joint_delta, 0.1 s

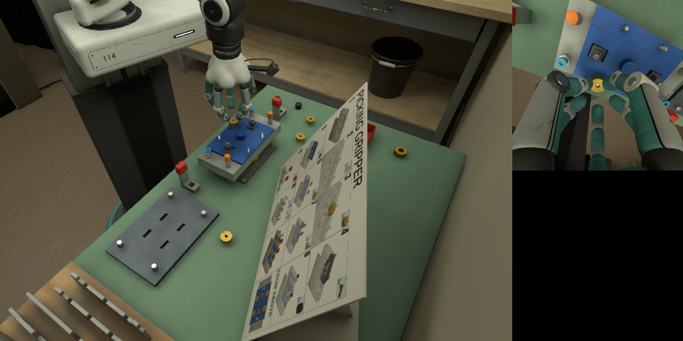R joints -29 14 144 1 22 127, 332 154 113, 0 0 -100, -15 -99 0, 32, tips 0 -24 147, 23 -8 147, 14 20 147, -14 19 147, -23 -8 147. Torso joints 775. Base. Camera 938 -186 636, -57 38 -73, 57 82 -2

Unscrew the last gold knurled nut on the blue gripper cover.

R499512497500491501501t500500500i501500500m500500500r500500500l500500500
